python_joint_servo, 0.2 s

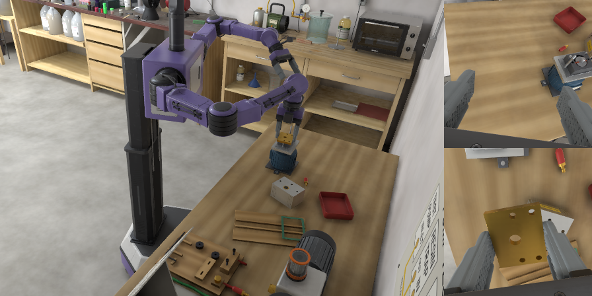R joints 90 39 97 93 49 121 -67, 530 -158 234, -1 -1 -100, 98 -18 -1, 56. L joints 167 80 21 121 98 49 -24, 525 262 333, 57 -50 -64, -66 -75 0, 94. Torso joints 783. Base. Camera 451 -1417 934, -11 84 -53, 98 17 6
right.servo_j([1.575, 0.684, 1.685, 1.628, 0.859, 2.108, -1.164])
right.gripper.move(0.056)
left.servo_j([2.909, 1.391, 0.371, 2.107, 1.712, 0.854, -0.412])
left.gripper.move(0.094)
torso.move(0.783)
base.move(0.000, 0.000, 0.000)

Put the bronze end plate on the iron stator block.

right.servo_j([1.571, 0.496, 1.706, 1.522, 0.827, 2.122, -1.031])
right.gripper.move(0.046)
left.servo_j([2.907, 1.397, 0.366, 2.109, 1.707, 0.849, -0.412])
torso.move(0.786)
